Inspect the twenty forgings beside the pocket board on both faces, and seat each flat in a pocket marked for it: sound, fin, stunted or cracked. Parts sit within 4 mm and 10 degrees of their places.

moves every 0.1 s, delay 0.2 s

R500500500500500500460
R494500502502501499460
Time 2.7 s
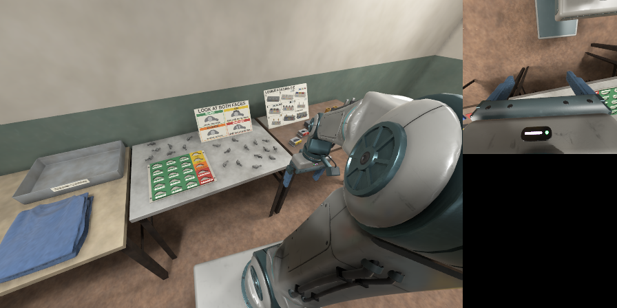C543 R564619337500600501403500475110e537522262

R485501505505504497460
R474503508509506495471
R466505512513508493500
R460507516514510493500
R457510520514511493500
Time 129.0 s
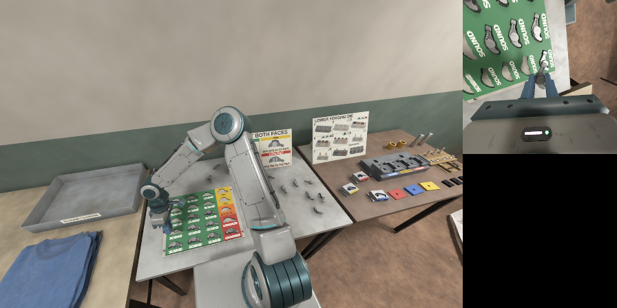C543 R435678318504598481513481403019e499564340

R499521508512493503500
R500517504508495502500
R501512502504498501500
R501508501
hold
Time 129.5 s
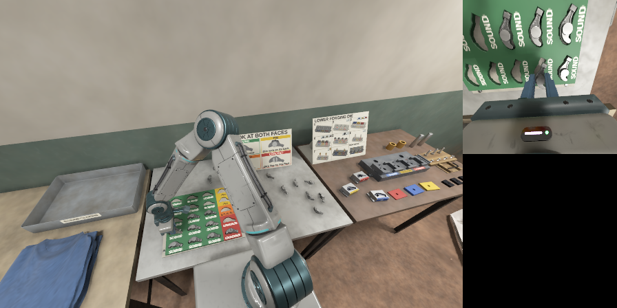C543 R435689322500600500525500403019e491563336

hold
hold
R500504500
R500508500
R500508500
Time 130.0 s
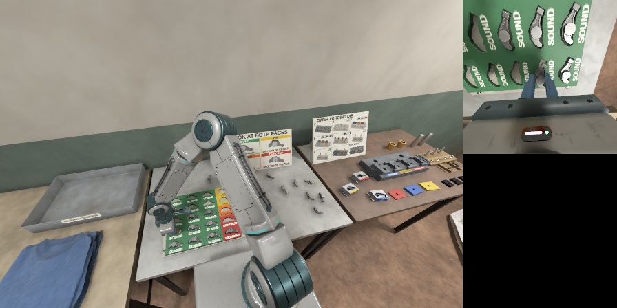C543 R435690322500600500524500403019e489564336

R500505500
hold
R500501500
hold
hold
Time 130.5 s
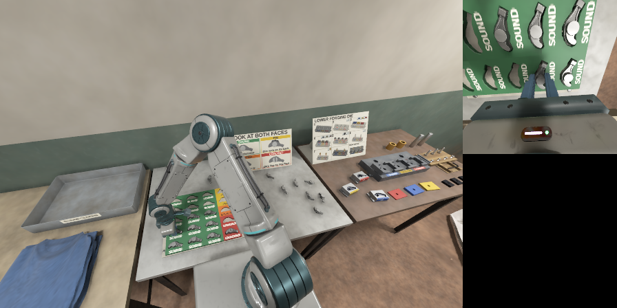C543 R435693322500600500524500403019e488566336

hold
R500500500500500500523
hold
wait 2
R500495500
R500488500
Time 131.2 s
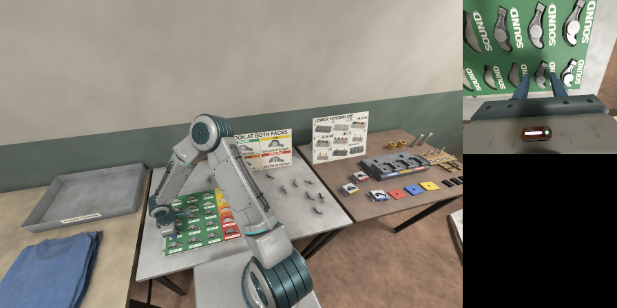C543 R435693322500600500524500403042e488566336

R504483501499504499500
R511484502496511498500
R522487503493516497500
R532489505493517496500
R541491508493517495500e536493509
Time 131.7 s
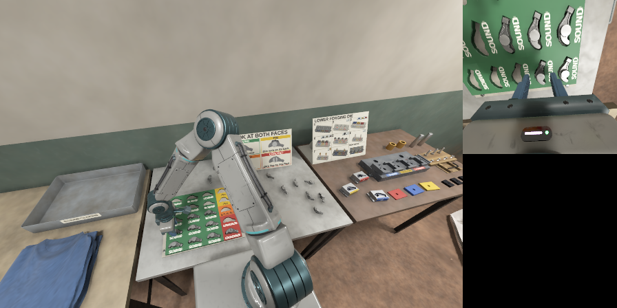C543 R438687322502600496514496401042e496561337

R547493509493518494500e540494509
R551494511493518494500e541493506
R554495511494517494500e541493504
R555496511494516493500
R556497511494516493500
